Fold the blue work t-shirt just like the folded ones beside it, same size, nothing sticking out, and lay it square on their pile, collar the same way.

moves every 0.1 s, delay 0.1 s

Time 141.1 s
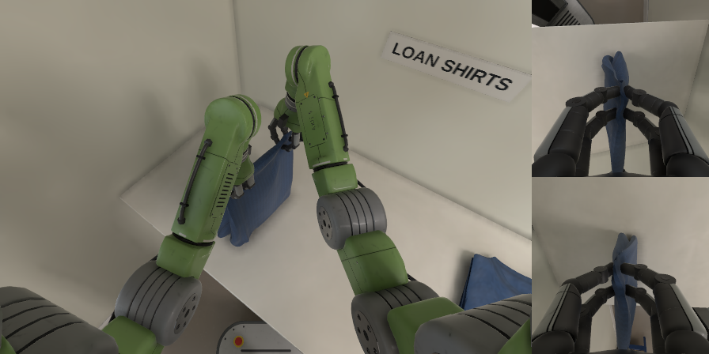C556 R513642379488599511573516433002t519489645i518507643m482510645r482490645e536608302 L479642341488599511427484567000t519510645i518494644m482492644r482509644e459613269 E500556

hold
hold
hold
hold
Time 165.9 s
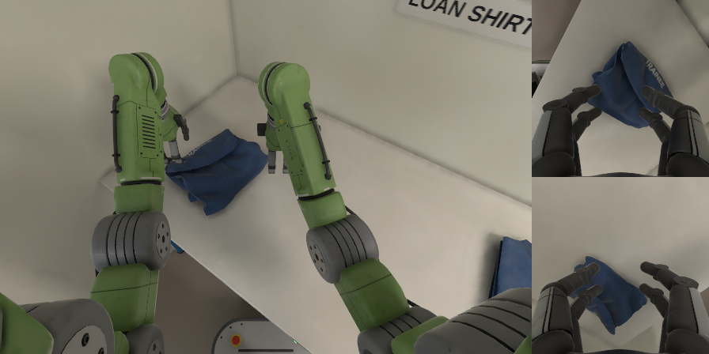C556 R507640363500599514500514401057t519463647i518536647m482537647r482463647e531614291 L437640371499599514500486599056t518536646i518464647m482464647r482536647e445606290 E500556

B507537459
B509544451
B511549444
B513554439
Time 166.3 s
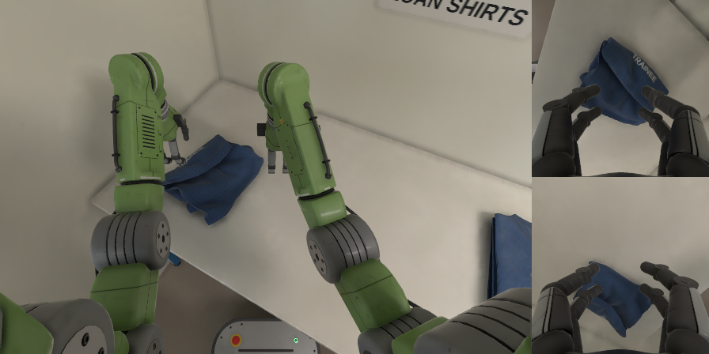C556 R508640363500599514500514401057t519463647i518536647m482537647r482463647e533614291 L438640371499599514500486599056t518536646i518464647m482464647r482536647e447606289 E500556

B514558435
B514559433
B514559433
R500499499 B514558434
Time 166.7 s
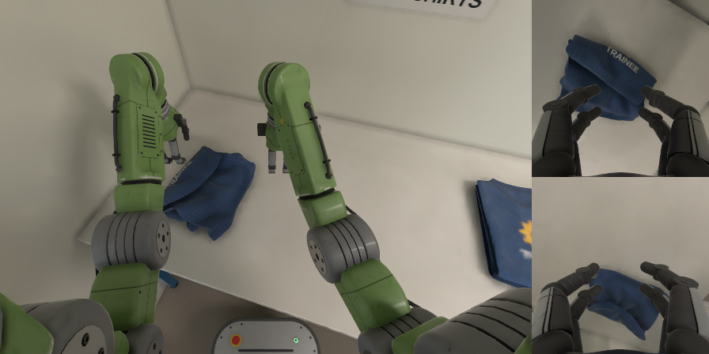C556 R508640363500599514500514401057t519463647i518536647m482537647r482463647e534614291 L438640371500599514500486599056t518536646i518464647m482464647r482536647e448606288 E500556

B513556437
B512552442
B511546447
B509539455
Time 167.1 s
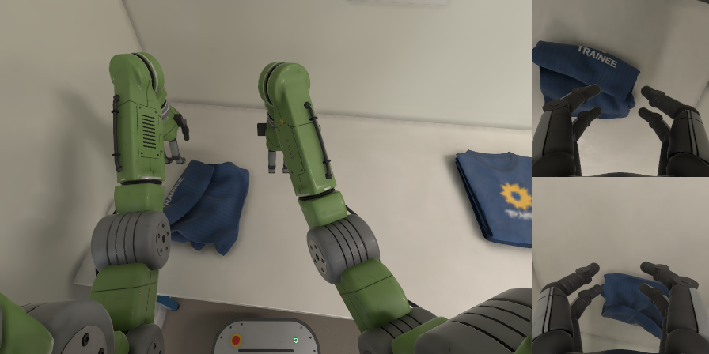C556 R508640363501599514500514401057t519463647i518536647m482537647r482463647e534614290 L439640371500599514500486599056t518536646i518464647m482464647r482536647e447606290 E500556

B507533463
B505524473
B502515483
hold
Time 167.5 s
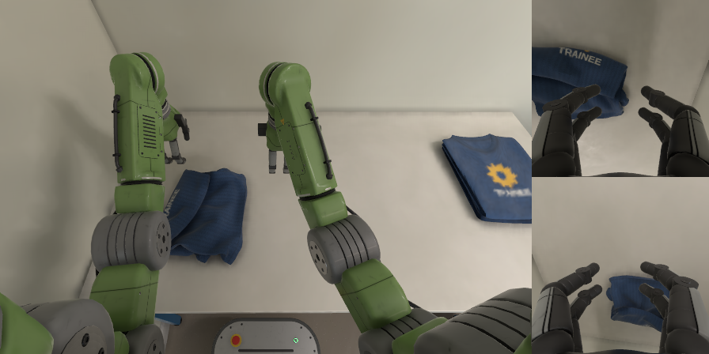C556 R509640363501599514500514401057t519463647i518536647m482537647r482463647e534614290 L439640370500599514500486599056t518536646i518464647m482464647r482536647e448606289 E500556

hold
hold
hold
hold
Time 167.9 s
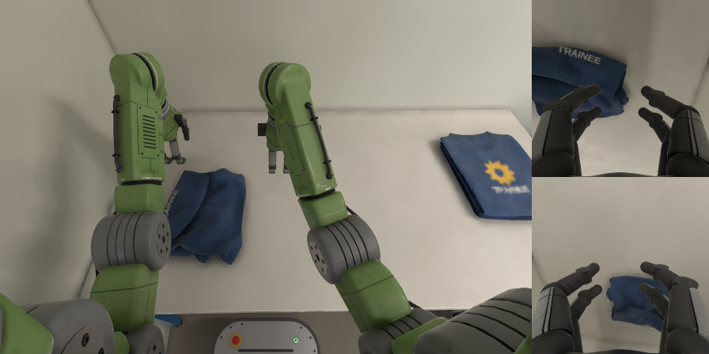C556 R508640363500599514500514401057t519463647i518536647m482537647r482463647e532614290 L438640371499599514500486599056t518536646i518464647m482464647r482536647e445606290 E500556

hold
hold
hold
hold
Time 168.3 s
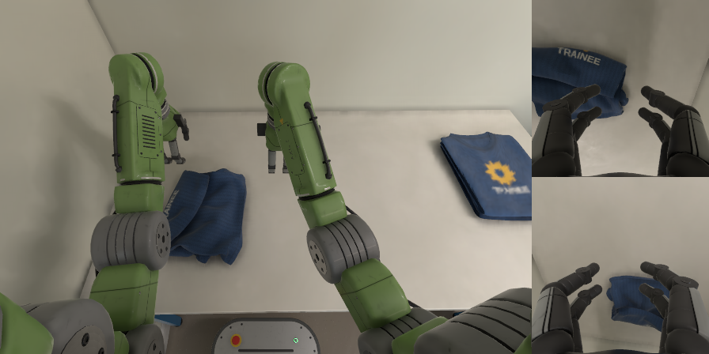C556 R508640363500599514500514401057t519463647i518536647m482537647r482463647e533614290 L438640371500599514500486599056t518536646i518464647m482464647r482536647e446606290 E500556

hold
R498502500
R494505501499500500500 L499499499
R488509503498500500500e494499508 L498499500
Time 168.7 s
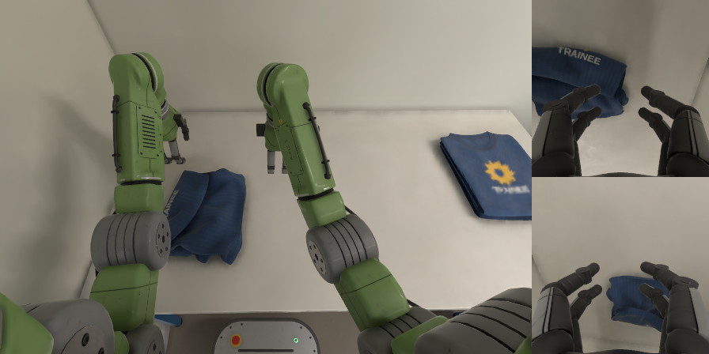C556 R506641363500599513500513401057t519463647i518536647m482537647r482463647e531614291 L438640371499599514500486599056t518536646i518464647m482464647r482536647e446606290 E500556

R483514505497500500500t500501500i500498500m500498500r500502500e492497509 L498499500
R479520507496500500500i500499500m500499500r500501500e490497511 L497500500
R475524508496499501500e488498512 L497499500
R474525507497499501500 L496499500
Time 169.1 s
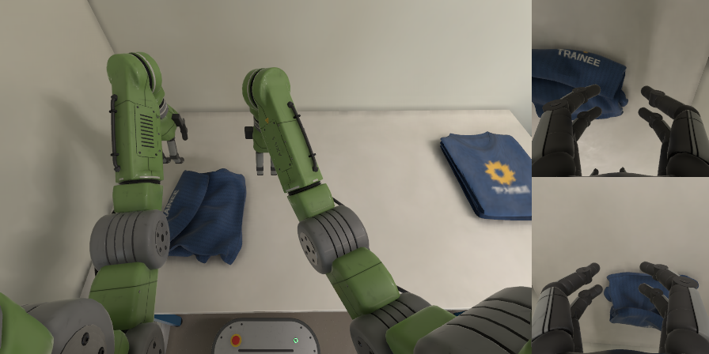C556 R499648366501600508500508400056t519464647i518536647m482536647r482464647e528613294 L437640371500599514500486599056t518536646i518464647m482464647r482536647e445606290 E500556

R476525507497500501500t500501500i500499500m500498500r500501500 L496498500
R478525506497500501500m500499500 L496499500
R480524506498500501500 L497499500
R482525504499500501500t500501500m500499500r500501500 L497499500500499500500
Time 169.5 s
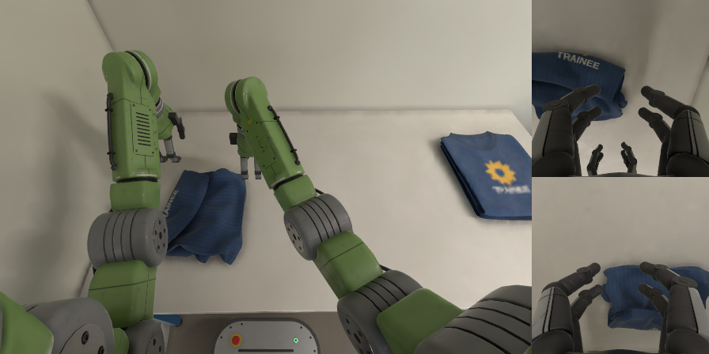C556 R487661370501600501501501400054t519465647i518535647m482535647r482465647e522613301 L435640372500599514500486599056t518536646i518464647m482464647r482536647e445605291 E500556

R484524503499500501500 L497498500
R487524502t500501500i500499500r500501500 L497498500
R489523501 L497499501
R491523500 L497499501
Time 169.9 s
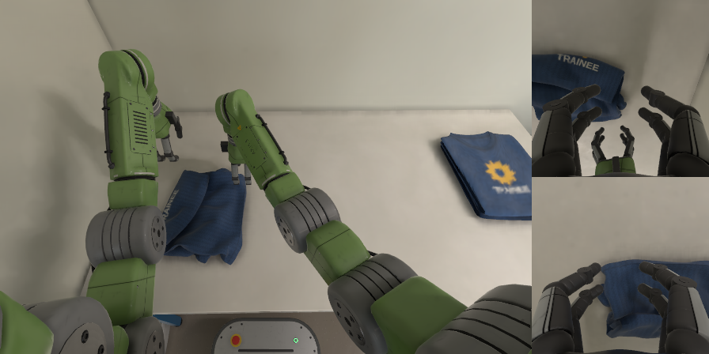C556 R481672371500600499500499400053t519466647i518534647m482534647r482465647e518614303 L433640372500599514500486599056t518536646i518464647m482464647r482536647e444605292 E500556

R493521501 L497499500
R495518500 L497499499
R497514499 L498499499
R499508499
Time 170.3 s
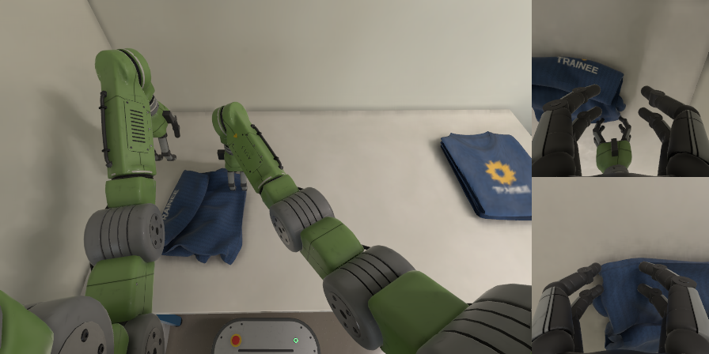C556 R478680371500600500500500400053t519466647i518534647m482534647r482465647e517615304 L431640373500599514499486599056t518536646i518464647m482464647r482536647e443605292 E500556

R500505499 L501499499
L501499499
hold
hold
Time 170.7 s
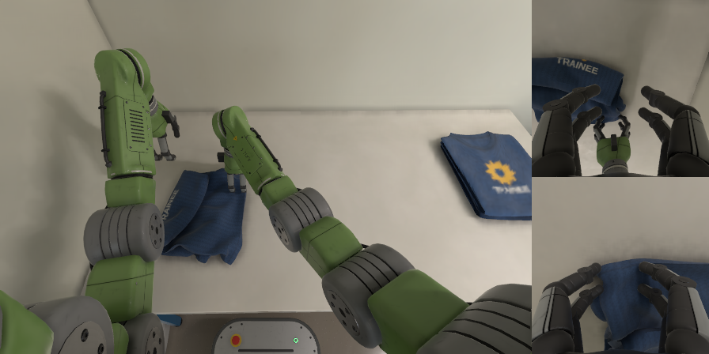C556 R477682372500600500500500400053t519466647i518534647m482534647r482465647e516615304 L431640373500599514500486599056t518536646i518464647m482464647r482536647e443605292 E500556

R502504498
R502508498
R502509499
R501507500
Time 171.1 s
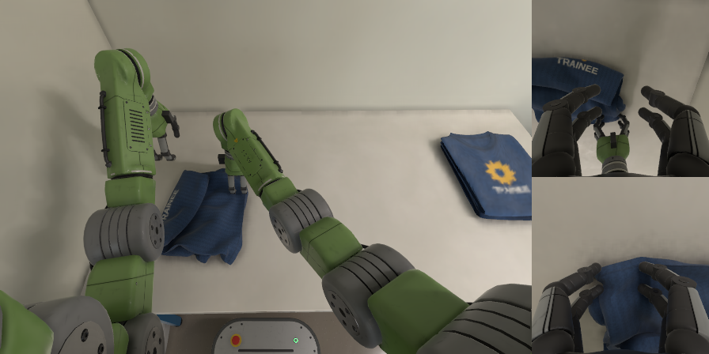C556 R478685372500600500501500400053t519466647i518534647m482534647r482465647e516616304 L431640373500599514500486599056t518536646i518464647m482464647r482536647e443605292 E500556

R501505499
R502504498m500499500
R502504498
Rt500501500i500498500m500498500r500502500
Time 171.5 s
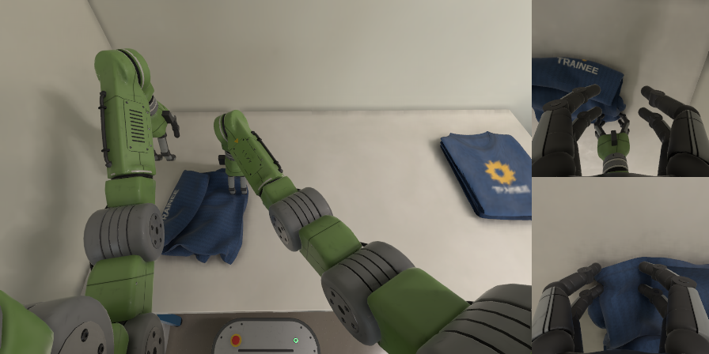C556 R477685372499600500501500400052t519466647i518534647m482535646r482465647e516615305 L431640373500599514500486599056t518536646i518464647m482464647r482536647e443605293 E500556

Rt500507499i500490498m500491499r500510498
Rt500502500i500498500m500498501r500502500
Rt500505499i500493499m500492500r500507499
Rt500513497i500482496m500481496r500518496
Rt500519494i500473491m500472492r500527491
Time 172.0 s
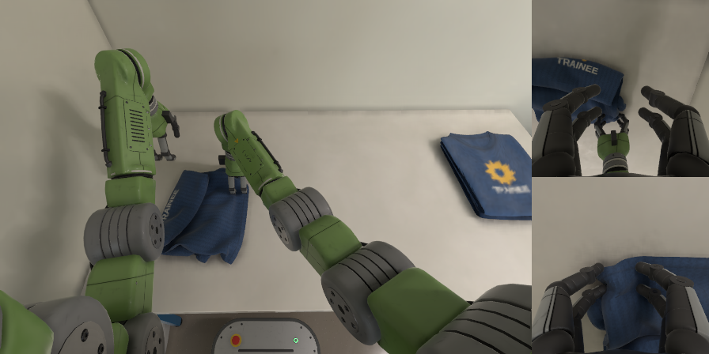C556 R478685372499600500501500400041t519471646i518528646m482530646r482472646e516615305 L431640373500599514500486599056t518536646i518464647m482464647r482536647e443605293 E500556

Rt500521493i500472489m500470490r500528489
Rt500511498i500487496m500485496r500514496
Rt500502501i500499502m500494500r500505500
Rt500499503i500503504m500498502r500502502
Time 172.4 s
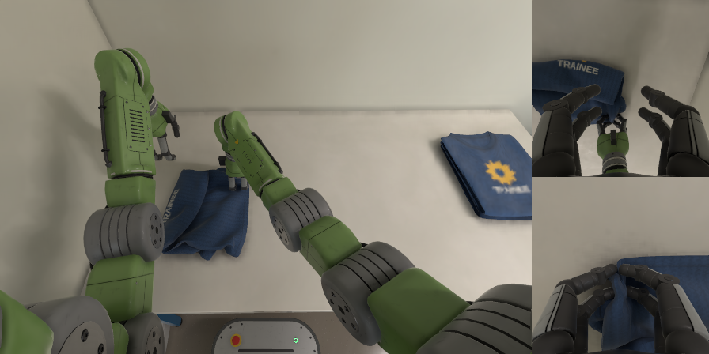C556 R478686372500600500501500400002t519489642i518507640m482512642r482489642e516616304 L431640373500599514500486599056t518536646i518464647m482464647r482536647e443605292 E500556

Rt500498502i500503503m500499502r500501502 L501499499
Ri500503502m500500502r500501501
Rt500496501i500506502m500503502r500498501
Rt500492501i500511502m500509502r500493501
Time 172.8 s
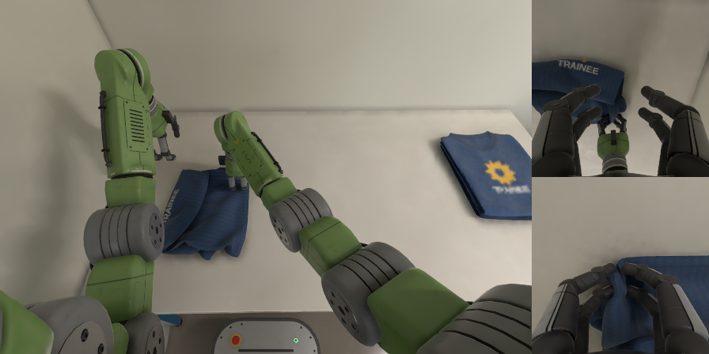C556 R478686372499600500501500400009t519486645i518511644m482513644r482486645e516616305 L431640373500599514500486599056t518536646i518464647m482464647r482536647e443605293 E500556

Rt500489502i500514503m500512503r500489502
Ri500511502m500513503r500490502
Rm500513503r500493501
Rm500513503r500497500
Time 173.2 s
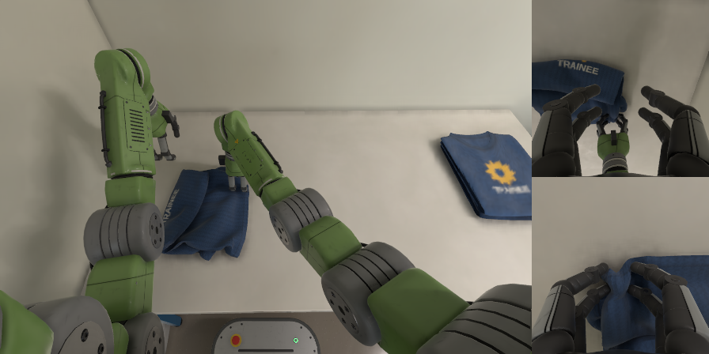C556 R478685372499600501500501400032t519475646i518524646m482519645r482475647e516616305 L431640373500599514500486599056t518536646i518464647m482464647r482536647e443605293 E500556

Rm500512503
Ri500499500m500507502r500501499
Rt500506499i500492498m500495500r500509498
Rt500512496i500483494m500485496r500518494
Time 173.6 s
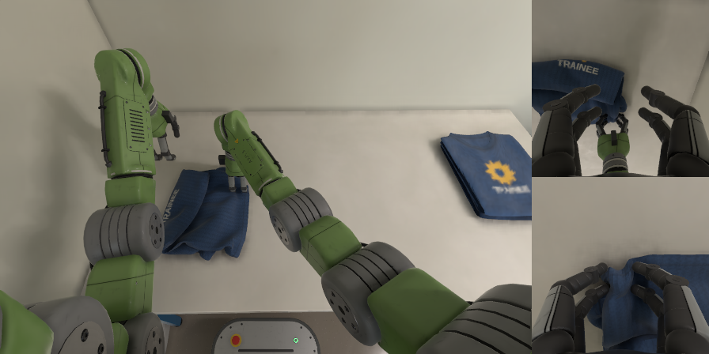C556 R478685372499600500500500400031t519476646i518523646m482522645r482476646e516616305 L431640373500599514500486599056t518536646i518464647m482464647r482536647e443605293 E500556

Rt500517494i500476491m500478492r500524491
Rt500511497i500485495m500485496r500515495
Rt500504500i500495500m500493499r500506499
Rt500500501i500501502m500496501r500503501
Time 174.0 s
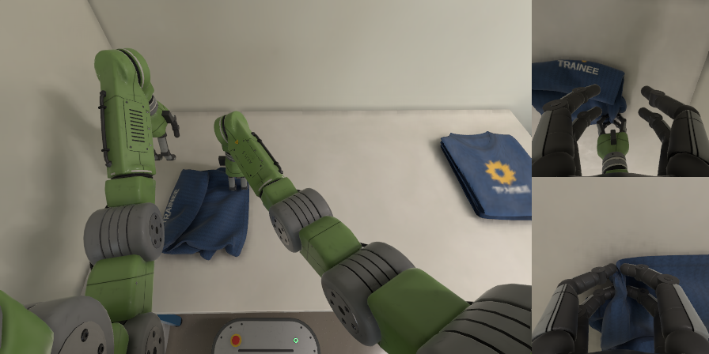C556 R478686372500600500500500400004t519488643i518508641m482512643r482489642e516616305 L431640373500599514500486599056t518536646i518464647m482464647r482536647e443605293 E500556

Rt500500501r500503501
Rt500500501i500502502m500498501r500502501
Rt500503499i500496499m500493498r500507498
Rt500503499i500496499m500494499r500507498
Rt500508497i500489496m500487496r500513495
Rt500512495i500485492m500481492r500519491
Rt500518491i500476486m500472485r500528485
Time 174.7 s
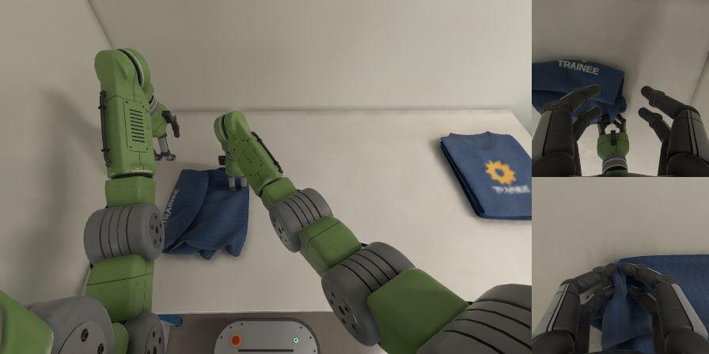C556 R478686372499600500501500400002t519489644i518508643m482511644r482489644e516616305 L431640373500599514500486599056t518536646i518464647m482464647r482536647e443605293 E500556

Rt500520490i500474485m500469483r500530483
Ri500473484m500469482r500530482
Rt500520489r500531482
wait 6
R502500499
R503495498
R506488498
R509480499m500469482
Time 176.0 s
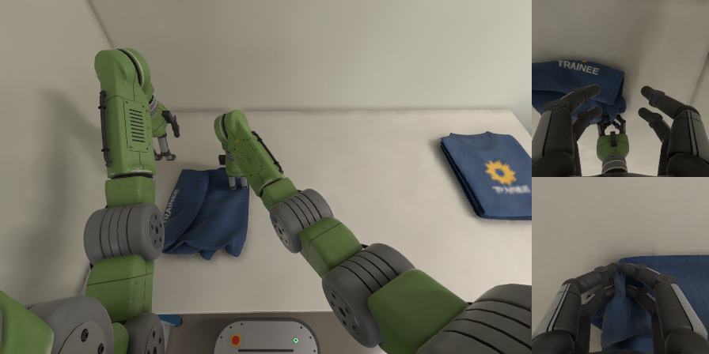C556 R478684371500600500501500400001t519490644i518507643m482510644r482490644e517616304 L431640373500599514500486599056t518536646i518464647m482464647r482536647e443605292 E500556

R511475499
R514475499
R517476499
R520478499
